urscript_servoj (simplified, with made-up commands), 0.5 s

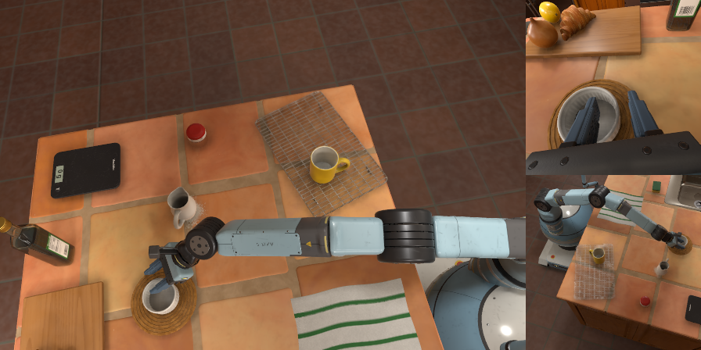R joints -88 61 -17 48 -118 -33 -60, 246 1050 67, -20 78 -60, 97 25 0, 43. Camera -14 737 1090, 45 -2 -89, -16 -98 -6
servoj([-1.5363, 1.0585, -0.2975, 0.8301, -2.0641, -0.5766, -1.0500])
rq_move(139)

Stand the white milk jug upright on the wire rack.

servoj([-1.4515, 0.9000, -0.2438, 0.9739, -2.0367, -0.6770, -1.2055])
rq_move(31)
